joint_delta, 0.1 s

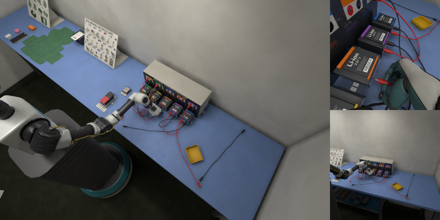R joints 36 0 53 -25 -74 106, 612 -304 24, 36 22 -90, -5 -97 -26, 1, tips 18 35 106, 19 56 108, 7 45 63, -10 44 55, -22 42 51. Torso joints 442. Base. Camera 139 -772 1207, 37 31 -87, 61 -79 -3

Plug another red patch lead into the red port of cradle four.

R508500487499505502499t501508496i501492496m500500500r500500500l500500500 B500500500
